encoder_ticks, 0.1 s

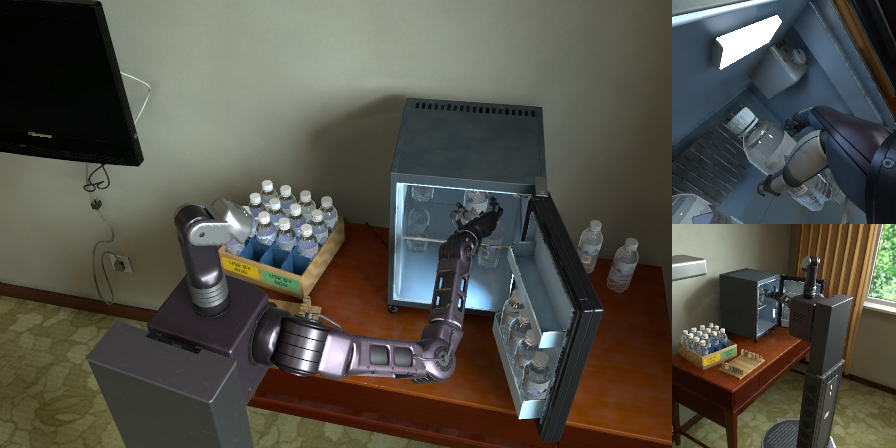R joints 40 42 -19 81 14 -30 118, 696 -348 344, 87 48 -12, 48 -87 0, 71, tips 12 -3 105, 20 81 106, 5 81 105, -8 33 55, -18 33 49. Torso joints 699. Base. Camera -616 -550 1425, 69 30 -66, 38 -93 -3
2500,2526,1832,2968,2206,1704,3385,71,12,-3,105,20,81,106,5,81,105,-8,33,55,-18,33,49,699,0,0,2048

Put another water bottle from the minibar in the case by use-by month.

2521,2552,1812,2989,2220,1682,3402,71,13,-3,105,20,82,105,5,81,105,-8,33,56,-18,33,49,699,0,0,2048
